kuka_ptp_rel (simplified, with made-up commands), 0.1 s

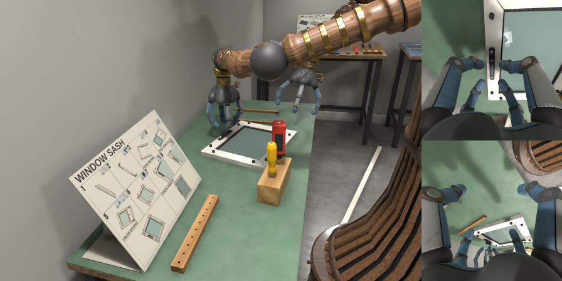R joints 89 81 -132 139 43 -54 -22, 407 -312 79, 23 20 -95, 6 97 22, 149, tips 0 -84 179, 85 0 179, 0 84 179, -84 0 179. L joints 9 68 -92 72 69 -81 89, 707 -92 78, 0 0 -100, -91 -41 0, 52, tips 0 35 179, 36 0 179, 0 -36 179, -37 0 179. Torso joints 467. Base. Camera 442 1147 653, 23 -86 -46, -97 -23 -6

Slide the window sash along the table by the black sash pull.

R: GRIP(149.3)
L: PTP_REL {A1 -0.41, A2 -0.56, A3 -0.07, A4 -1.17, A5 -0.24, A6 0.53, A7 -0.78}
L: GRIP(44.5)
L: SET_thumb({thumb_x 0.0, thumb_y -1.7, thumb_z 0.0})
L: SET_index({index_x -3.1, index_y 0.0, index_z 0.1})
L: SET_middle({middle_x 0.0, middle_y 3.5, middle_z 0.1})
L: SET_ring({ring_x 3.5, ring_y 0.0, ring_z 0.1})
